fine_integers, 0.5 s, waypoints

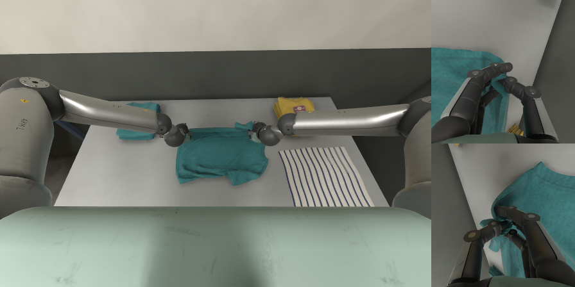R 572 -196 884, 63 0 -78, -78 -1 -63, 0, tips 0 -1 141, 23 -5 141, 0 15 149, -23 -3 143. L 580 158 862, 63 1 -78, 78 1 63, 0, tips 0 -1 141, 23 6 141, 0 -15 149, -23 3 143. Base. Head 0 60. Camera 122 0 1543, 49 0 -87, 0 -100 0
57210,-19631,88432,-18370,18225,-6434,0,0,-68,14087,2303,-473,14123,0,1519,14891,-2303,-298,14250,58017,15823,86244,18198,18467,6563,0,0,-110,14089,2303,633,14083,0,-1520,14939,-2303,301,14252,0,0,0,8,10499

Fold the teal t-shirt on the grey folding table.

53508,-19612,86720,-16863,16623,-8301,0,0,1321,13196,2303,-493,14161,0,-597,14071,-2303,-552,14126,55879,15672,85416,16546,16888,8324,0,0,-1451,13263,2303,658,14065,0,783,14023,-2303,600,14087,-7,-21,-2,17,10473
